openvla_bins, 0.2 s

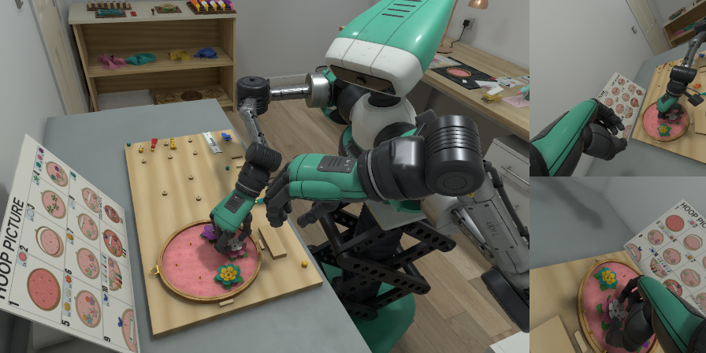R -72 163 833, -6 79 61, -66 43 -62, 16, tips 17 24 107, 17 66 108, 7 45 67, -10 42 59, -21 41 53. L 43 52 503, -29 68 68, 86 49 -13, 12, tips 15 -33 125, 21 -60 125, 4 -60 126, -12 -61 122, -28 -63 109. Base. Camera 1504, 6 -79 -61

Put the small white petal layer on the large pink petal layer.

128 132 131 128 128 128 37 128 128 128 128 128 128 128 128 128 128 128 128 128 128 128 128 128 128 128 128 128 32 128 128 128 128 128 128 128 128 128 128 128 128 128 128 128 128 128 128
